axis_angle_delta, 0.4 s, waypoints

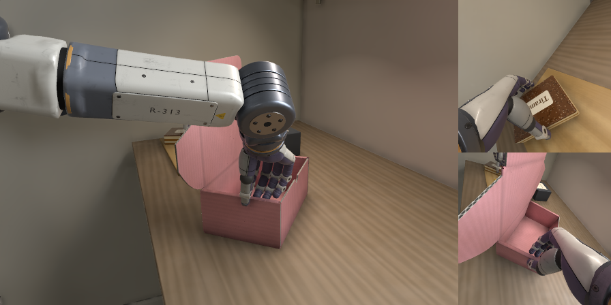R 661 -358 915, -17 16 -97, 69 73 0, 10, tips 15 34 125, 21 59 126, 4 60 125, -12 60 122, -28 62 109. L 702 269 866, 3 7 -100, -44 -90 -7, 96, tips 15 13 122, 21 -107 123, 4 -109 124, -12 -107 121, -28 -100 104. Base. Camera 461 -850 1181, 30 89 -33, 94 -34 -4

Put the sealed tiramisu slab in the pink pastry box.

right position: 0.0 -0.1 -2.1; rotation: -0.44 -0.88 0.15 0.1; gripper: 0.0; thumb: 0.1 0.8 -0.3; index: 0.0 -0.8 -0.2; middle: 0.0 -0.5 -0.1; ring: 0.0 -0.9 -0.1; little: -0.1 -0.8 0.0
left position: 0.0 0.0 -0.8; rotation: 0.00 0.00 -1.00 0.5; thumb: 0.0 0.2 -0.1; index: 0.0 0.0 0.0; middle: 0.0 0.6 0.1; ring: 0.0 0.8 0.1; little: 0.0 0.5 0.2
